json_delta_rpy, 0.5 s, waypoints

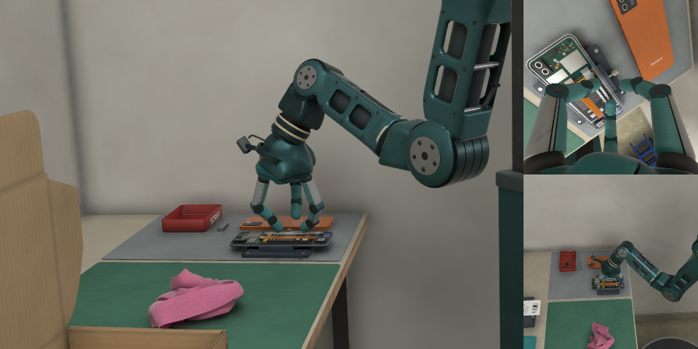R 468 117 39, 25 -18 -95, -13 -98 15, 34, tips 0 -27 151, 21 12 151, -22 13 151. Base. Camera -823 703 395, 91 -38 -19, -39 -92 -6

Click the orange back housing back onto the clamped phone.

{"arm": {"position": {"x": 27.2, "y": -6.7, "z": 16.5}, "rotation": {"roll": 9.7, "pitch": 0.4, "yaw": -5.4}, "grip": 0.43, "thumb": {"thumb_x": 0.0, "thumb_y": -19.9, "thumb_z": 1.6}, "index": {"index_x": 18.4, "index_y": 10.7, "index_z": 1.7}, "middle": {"middle_x": -17.8, "middle_y": 10.3, "middle_z": 1.6}}, "base": {"forward": 0.2, "left": 0.0, "turn_left": 0.0}}
